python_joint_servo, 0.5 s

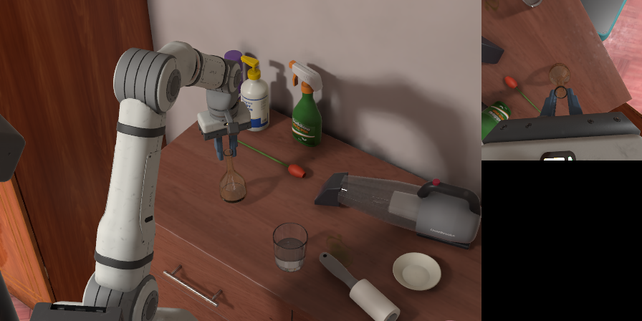R joints 15 26 105 0 49 -41, 557 -130 969, 0 0 -100, -44 90 0, 21. Torso joints 490. Camera -785 -347 2227, 72 10 -69, 10 -99 -4
arm.servo_j([0.255, 0.451, 1.828, 0.001, 0.863, -0.711])
arm.gripper.move(0.021)
torso.move(0.490)

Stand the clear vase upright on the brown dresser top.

arm.servo_j([0.223, 0.466, 1.870, 0.005, 0.809, -0.681])
arm.gripper.move(0.018)
